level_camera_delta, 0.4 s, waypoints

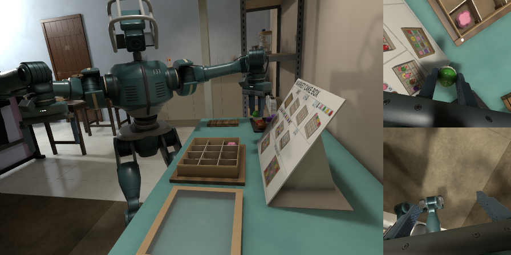R -432 210 642, 0 100 0, -93 0 -36, 110. L 236 230 873, 0 100 0, -49 0 87, 34. Base. Camera 373, -3 29 96, 100 9 0

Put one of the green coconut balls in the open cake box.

R500500500 L390549411499502501499 B500500500
